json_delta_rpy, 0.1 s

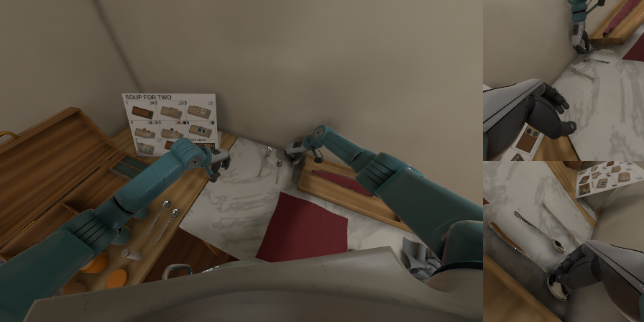R 562 -323 857, 5 -19 -98, 52 84 -14, 0, tips 15 44 123, 22 53 125, 4 51 125. L 473 23 962, 0 0 -100, -77 64 0, 28, tips 15 -25 124, 21 -68 125, 4 -68 125. Base. Camera 104 -9 1493, 60 -8 -79, -13 -99 0

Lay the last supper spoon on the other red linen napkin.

{"right": {"position": {"x": 0.0, "y": 0.0, "z": 0.6}}}
